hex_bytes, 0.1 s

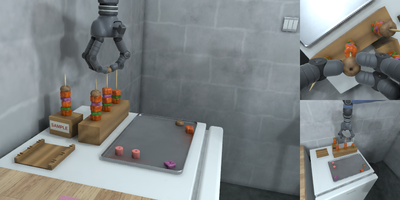R -127 219 957, 0 100 0, -80 0 -60, 17, tips 0 -21 158, 15 18 160, -15 19 160. Base. Camera 419, 2 31 95, 100 -6 0

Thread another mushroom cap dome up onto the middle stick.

7FF80381C800800800FCD800800800800800800800800800800800800
